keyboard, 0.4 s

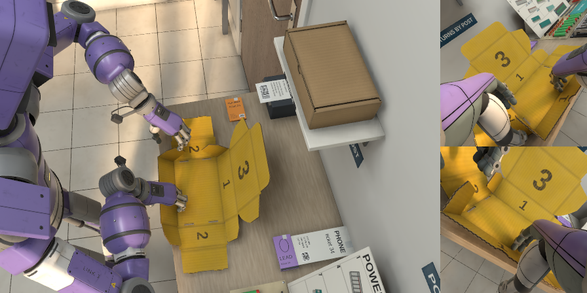R -179 1194 471, -5 100 0, 99 5 12, 63, tips 15 7 124, 21 83 125, 4 89 125, -13 86 121. L -164 1103 616, -2 100 -8, -96 1 29, 50, tips 15 -14 124, 21 -79 125, 4 -79 125, -12 -80 122. Base. Camera 1214, -1 88 48, 100 2 0

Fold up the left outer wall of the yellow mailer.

R> d6 r37 w1 z4 middle 0 -4 -1
